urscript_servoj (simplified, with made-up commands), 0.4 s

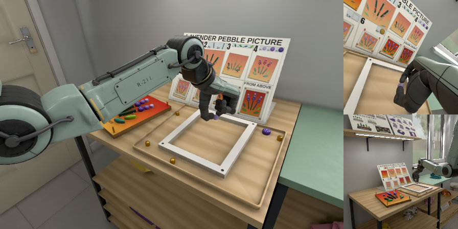R joints 31 11 93 -4 -66 6, 580 -295 73, 0 -1 -100, 80 -60 1, 4, tips 23 38 129, 25 69 131, 8 53 78, -13 50 69. Torso joints 716. Base. Camera 50 -395 416, 77 37 -52, 40 -91 -6
servoj([0.5419, 0.1920, 1.6156, -0.0734, -1.1603, 0.1133])
rq_move(247)
set_thumb([0.023, 0.038, 0.129])
set_index([0.025, 0.069, 0.131])
set_middle([0.008, 0.053, 0.078])
set_ring([-0.013, 0.050, 0.069])
set_torso([0.716])
set_base([0.000, 0.000, 0.0000])

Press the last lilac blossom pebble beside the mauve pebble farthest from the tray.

servoj([0.2783, 0.1737, 1.6478, -0.3057, -1.2478, 0.5118])
rq_move(255)
set_thumb([0.022, 0.042, 0.128])
set_index([0.024, 0.066, 0.129])
set_base([0.000, 0.000, 0.0001])
